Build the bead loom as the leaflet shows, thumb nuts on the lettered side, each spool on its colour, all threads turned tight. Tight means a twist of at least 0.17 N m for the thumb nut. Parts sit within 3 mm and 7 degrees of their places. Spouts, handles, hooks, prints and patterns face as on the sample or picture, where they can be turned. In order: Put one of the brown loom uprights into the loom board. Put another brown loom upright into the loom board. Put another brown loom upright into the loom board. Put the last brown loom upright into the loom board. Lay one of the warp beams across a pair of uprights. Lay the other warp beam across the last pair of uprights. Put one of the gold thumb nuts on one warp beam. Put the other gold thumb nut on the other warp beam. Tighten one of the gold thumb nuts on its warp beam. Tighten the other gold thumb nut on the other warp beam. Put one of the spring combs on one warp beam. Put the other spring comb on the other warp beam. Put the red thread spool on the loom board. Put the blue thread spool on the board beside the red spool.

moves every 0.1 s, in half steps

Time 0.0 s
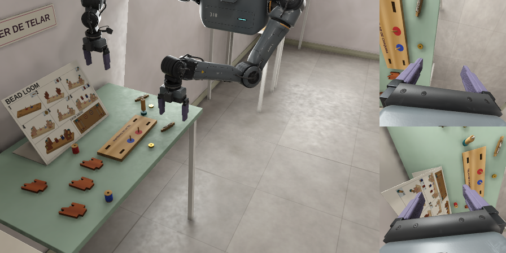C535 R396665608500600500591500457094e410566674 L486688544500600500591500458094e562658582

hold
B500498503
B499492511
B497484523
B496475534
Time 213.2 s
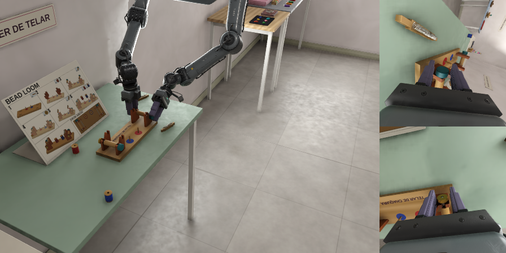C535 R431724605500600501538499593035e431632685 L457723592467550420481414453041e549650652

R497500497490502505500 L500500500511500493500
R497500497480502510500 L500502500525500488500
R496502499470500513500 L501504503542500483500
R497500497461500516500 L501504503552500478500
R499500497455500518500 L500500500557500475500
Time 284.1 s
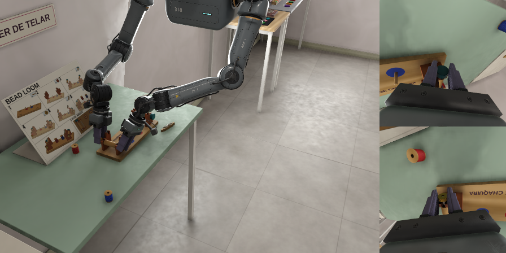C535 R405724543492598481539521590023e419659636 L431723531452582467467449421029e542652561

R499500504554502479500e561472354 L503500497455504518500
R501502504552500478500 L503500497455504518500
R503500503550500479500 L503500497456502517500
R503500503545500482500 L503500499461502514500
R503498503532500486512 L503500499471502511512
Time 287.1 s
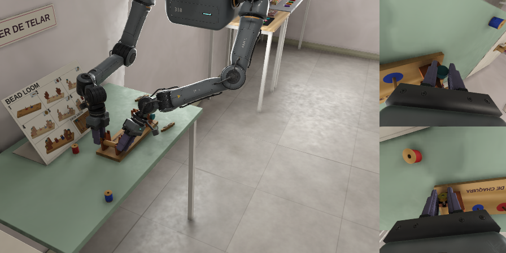C535 R405724543496599491539510591024e425657623 L431723531449576460469441425029e545652559

R504502506552500478500 L505500498456502517500
R505502504547500480500 L505500498459502513500
R505502504540500482512 L503500499466502512512
R503500503525500490500 L503500499478502507500
hold
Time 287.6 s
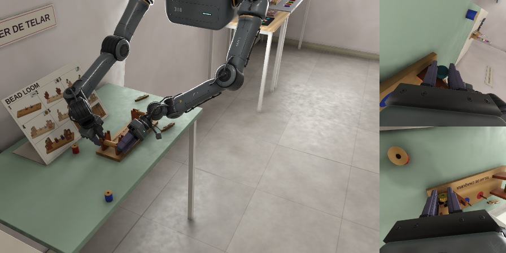C535 R406723544514593535537462585025e421638598 L431723531438548437481414453028e541652562

R502502501501502498500 L503502499496500499500
R500500500498500499500 L500500500499500497500
R499500497485500507500 L497500501513500494500
R499502497469500515500 L500502500527500488500
R498504499457500519500 L504504501538500483500
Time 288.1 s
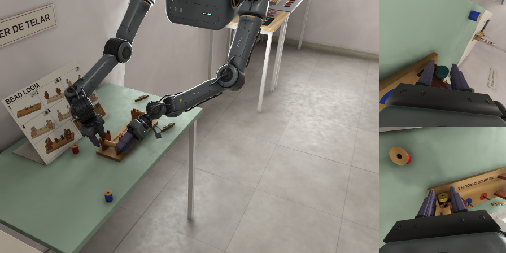C535 R406724544510597524539474589036e423645604 L431723531441556442477419446041e543652560

R496502499450500521500 L501504503543500481500
R496500499448500522500 L499502502545500480500e502498494
R497498497445500523500 L501502504548502478500
R500498494445500523500 L501502504548502478500
R504500495448498522500 L502504505545500480500
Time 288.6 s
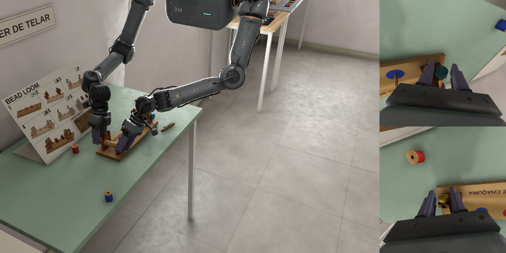C535 R405724543490598480539522589036e417659640 L431723531452582469466450420041e541651560

R503500497454498518464 L502502505538500483460
R500498500469500510500 L502500505525502490500
R498498499487500506500 L501500504510502495500
hold
R498502499500500500500
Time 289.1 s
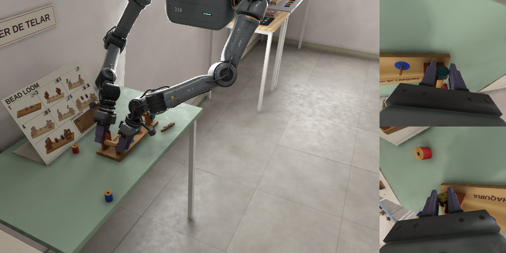C535 R406723543480587454534550580024e407655655 L432724532461592490462474411029e533649561

hold
hold
R496502501512500496500 L501500498490500505500
R497502501527502488500 L499500497475500510500
R497504501542502483500 L500500494465500515500
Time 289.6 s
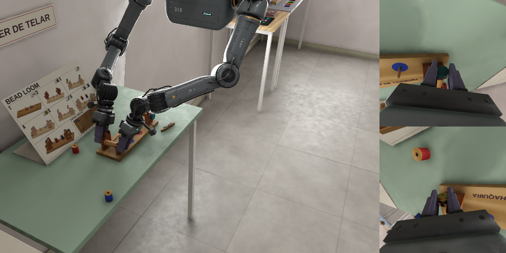C535 R406723543484592463536540584024e411657649 L431724532458589481464464414029e538651561

R497504503550502479500 L502500494458502517500
R496502505554502479500e576496353 L501500496455502518500
R498502506554502479500e568474354 L501500496454502518500
R502502505552500478500 L506500496454502518500
R503502503550500477500 L505500498456502517500
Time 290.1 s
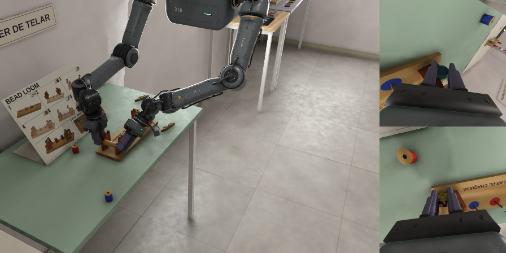C535 R406724544505599511540488591024e427653613 L431723531444564448474427437029e544651559

R503498503547500480500 L503500497461502514500
R503498503534500487512 L503500499471502509512
R501498503515500493500 L504500499484502503500
hold
R500498500500500500500
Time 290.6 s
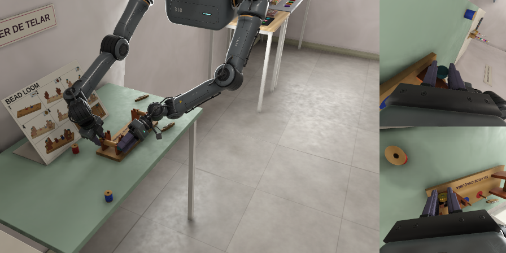C535 R406724545515592535537462585023e420638598 L431723531438547437481413454028e540652562

hold
hold
hold
hold
hold
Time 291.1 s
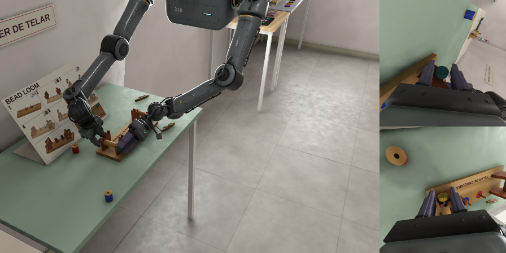C535 R406723544515592535537462585035e420638598 L431723531439547437480413454041e540652562

R501502498485500507500 L500502500515500494500
R499502497467500516500 L499504502530500487500
R497504501455500520500 L501504503538500483500
R494502500450500521500 L501502504543500481500
R494500500448500522500 L499502502545500480500
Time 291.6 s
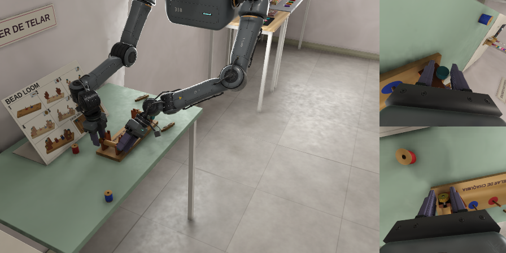C535 R405724544501600505540495591035e425654617 L431724531446569452472431433041e545651558

R495500496445500523500 L499502502548500478500
R501500496443500525500 L500502506550502479500
R503498497448498522500 L502502507545502482500
R505498498456498517465 L502502505538502483460
R501498498471498511500 L501500503523500489500
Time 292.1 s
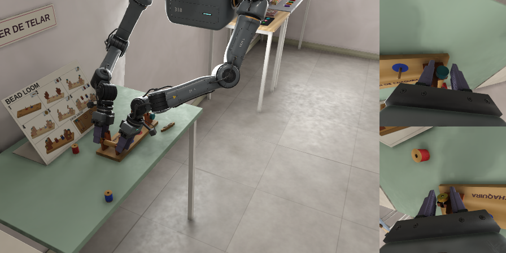C535 R405724543483591462536541584035e409656652 L431724532458589483463466413041e535650561

L499498502508500494500
hold
L500500500
hold
hold
R498502499513500494500 L499500497488500504500
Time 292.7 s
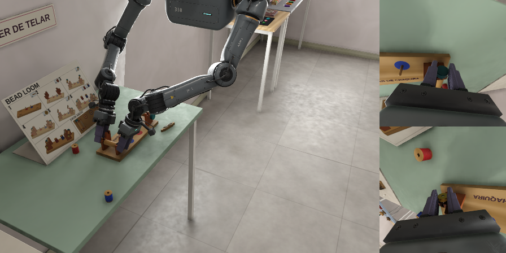C535 R405723543480587454534550580024e407655655 L432724532462592489462474411028e533649561

R498502499530502487500e546524442 L499500497475500512500
R499502502542502483500 L499500496464502517500
R499502504550502479500 L501500496458504517500
R497500503554502479500e572490347 L501500496454502518500
R499500504554502479500e560468351 L501500496454502518500
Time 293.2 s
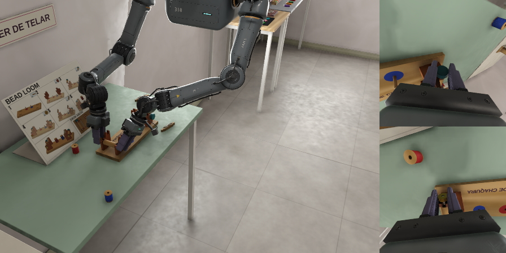C535 R405724544496600492540509591024e423658627 L430723532449576460470440426029e544652560

R503502503553500476500 L503500497455502518500
R505500504550500477500 L503500497459504515500
R506500502545500482500 L503500497462504512500
R503498503530500487512 L503500499471502509512e477500511
R501498503513500494500 L502500501486502504500
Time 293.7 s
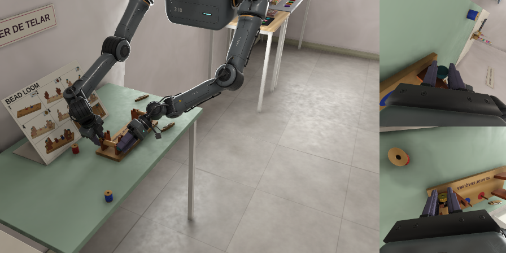C535 R406724545514593533537464585023e421639599 L431723531439548438481414452028e540652561

R502500501505500498500
R500500500 L502502501499500497500
R501500498490500503500 L502502501506500496500
R499500497475500510500 L499502502520500490500
R498504499462500519500 L500504500533500484500
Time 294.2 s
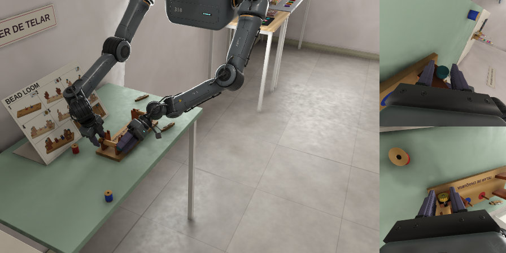C535 R406724544512596527538470588035e422643602 L431723531440554440478418448041e541651560

R496504499452500522500 L502504501541500480500
R496502499450500523500 L501502503545500482500
R494498498447500524500 L501502504547502480500
R499498496443500523500 L501502504548502478500
R504500495446498521500 L501502504546500478500
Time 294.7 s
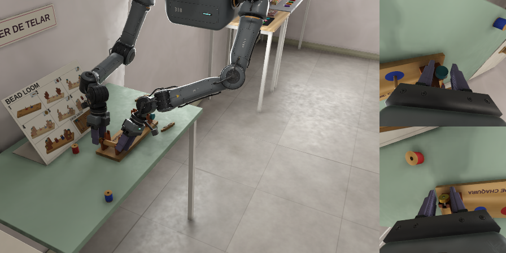C535 R405724544490597480540523589035e418659637 L431724531453583469466451420041e542651560

R504500495451498519500 L502502505541500480500
R501498496463498515465 L502500505532502488460
R498498499480500508500 L501500503517502493500
R498500499492500504500
L500500500
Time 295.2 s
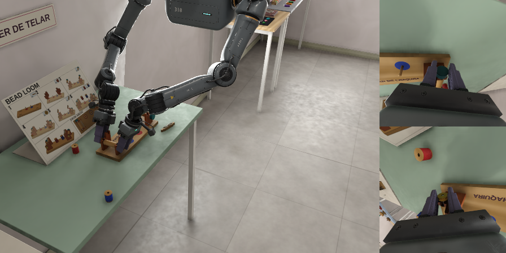C535 R405723543480587454534550580025e407655655 L431724532461592490461474411029e533649561

hold
hold
R497502501507500498500 L500500500493500502500
R497502501522500491500 L499500497480500508500
R497504501537500485500 L499500496469500515500
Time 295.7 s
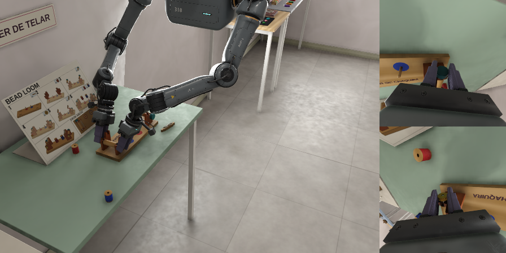C535 R405723543483590461536543583024e410656651 L431724532459590483463467413028e536650561

R497504503547502480500 L499500496460502518500
R497502503552502478500e576504359 L501498496455502518500e539498480
R497502503554502479500e573482352 L501498496455502518500
R501502504554502479500 L503500497456502517500
R502502505552502478500e500434379 L503500497456504517500
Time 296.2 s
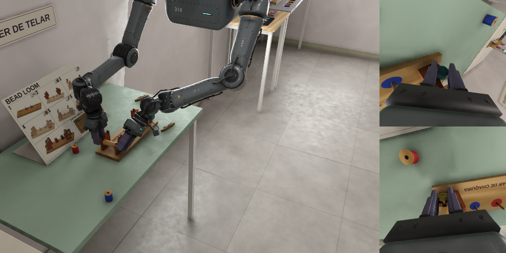C535 R405724544503600507540492592024e426654615 L430723531445567451473430434029e544651558

R505502504547500480500 L503500499459502515500
R505500504539500484512 L504500499466502512512
R503500503522500491500 L502500501479502505500
R501500503508500496500 L502500501491502501500
L502502501
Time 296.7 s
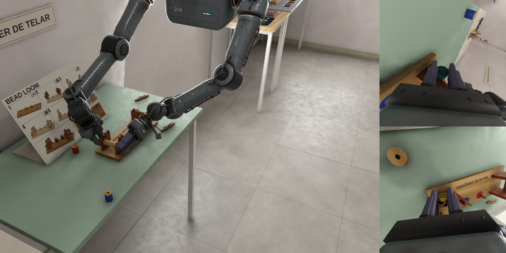C535 R406723545515592535537462585024e421638598 L431723531438547437482413454028e539651561

R500502500497500501500 L502502501501502496500
R499502497485500507500 L500502500513500492500
R499500496468500514500 L500504500528500486500
R498502499455502520500 L501504503538500483500
R496502499450502523500 L503502503543500481500
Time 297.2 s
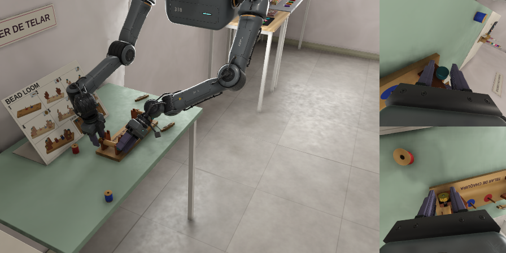C535 R405724544506599514540485590036e425651611 L431724531443563447474425439041e543651558

R496500499450500523500 L501502503545500480500
R498500495447498524500 L499502502548500478500
R500500494443498525500 L501502504548502478500
R503500497447498520500 L502502507545502482500
R504498499456498517464 L502502505538502483460
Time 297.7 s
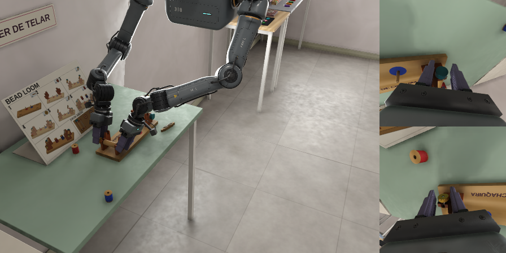C535 R405724543484593466537538585036e412657648 L431724532457588480463463415041e538650560

R501498498471500511500 L501500503523500489500
R499498497488500504500
hold
L500500500500502500500
hold
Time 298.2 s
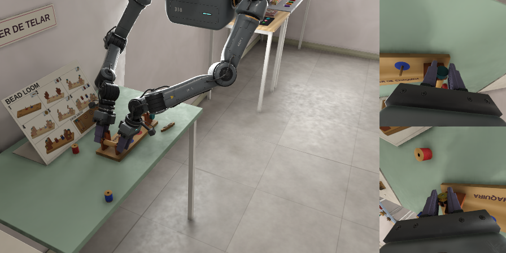C535 R405723543480587454535550580024e407655655 L432724532461592489462474411029e533648561

L500500500
R497502501513500494500 L499500497488500504500
R497502501530500487500 L499500497475500510500
R499502502542500483500 L501500496463500515500
R499502504550502479500e572514371 L501498496457502519500
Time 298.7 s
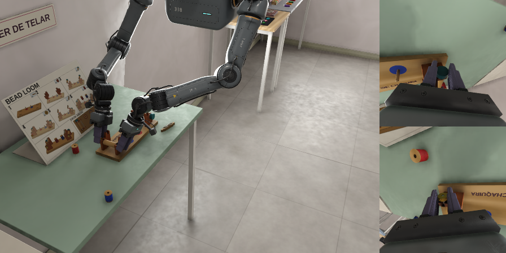C535 R405724543488595472538530587024e415658643 L431724532455585474465456417029e540651560

R497502503554502479500e577494351 L501498496455502520500
R499502504554502479500e559470353 L502500494455502518500
R502502505552500478500 L503500497456502517500
R505500504550500479500 L503500497456502517500
R505500504545500480500 L503500497459502513500
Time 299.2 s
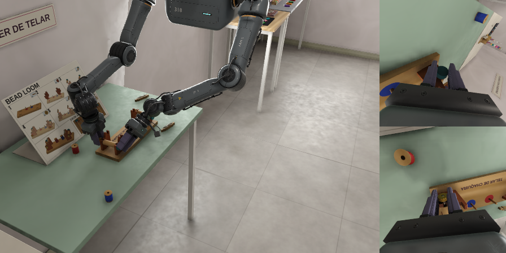C535 R405724544507598516539482590023e424648606 L431723531442561445476424440029e542651559

R505498504532500486513 L503500499471502509512
R503498503515500494500 L502500501487502502500
R502500501 L502502501496502499500
hold
hold
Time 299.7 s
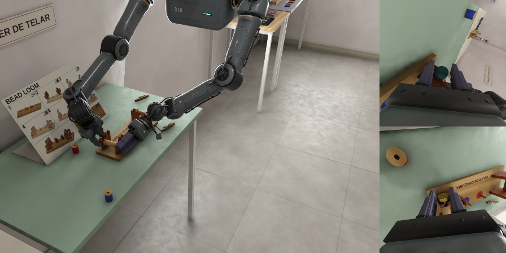C535 R406724545515592535537462585036e420638598 L431723531438547437481413454041e540652562

hold
hold
hold
hold
hold
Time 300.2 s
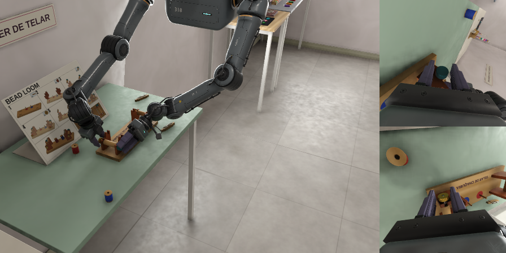C535 R406724545515592535537462585036e420638598 L431723531438547437481413454041e539652561

R499500497483500507500 L500502500515500494500e510492482
R497502497466500513500 L500504500530500487500
R497504501457500519500 L502502501538500481500
R496502501452502523500 L501502504543500481500
R494500498447502524500 L499500504545500480500
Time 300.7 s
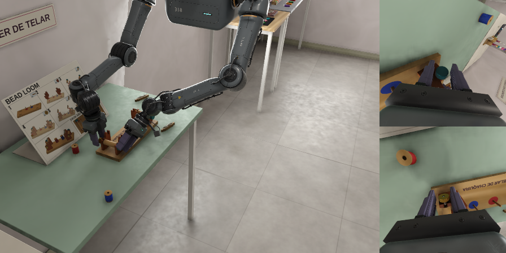C535 R405724544501600505541495591036e425654617 L431723531445569452472431433041e544650557

R497500497445500523500 L501502504548500478500
R499498496443498523500 L501502504548502478500
R503498497448496522500 L502504505543502481500
R503498497455498518464 L500502506538500483460
R501498498471500511500 L501500504525500490500
